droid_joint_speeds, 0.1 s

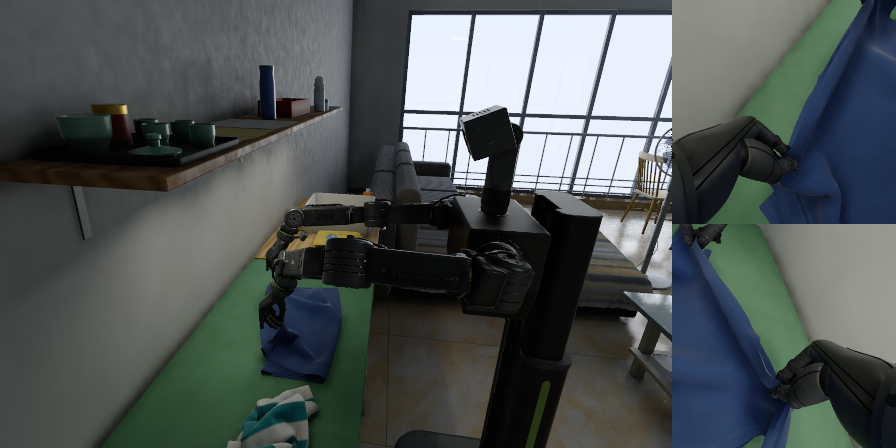R joints 75 31 -71 53 82 -66 -19, 666 -220 880, -16 -11 -98, 77 60 -20, 0, tips 14 34 104, 19 44 106, 3 39 106, -11 38 102, -23 73 92. L joints 100 16 -122 78 85 -50 60, 591 43 864, -25 3 -97, -96 14 26, 0, tips 17 -35 104, 20 -46 107, 4 -33 102, -11 -38 102, -24 -73 92. Torso joints 685. Base. Camera 306 910 1500, 14 -93 -35, -99 -15 2

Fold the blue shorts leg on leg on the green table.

[0.00, 0.00, 0.00, 0.00, 0.00, 0.00, 0.00, 1.00, 0.000, 0.000, 0.000, 0.000, 0.000, 0.000, 0.000, 0.000, 0.000, 0.000, 0.000, 0.000, 0.000, 0.000, 0.000, -0.01, -0.01, 0.00, -0.02, 0.00, 0.00, -0.01, 1.00, 0.000, 0.000, 0.000, 0.000, 0.000, 0.000, 0.000, 0.000, 0.000, 0.000, 0.000, 0.000, 0.000, 0.000, 0.000, 0.000, 0.000, 0.000, 0.00]
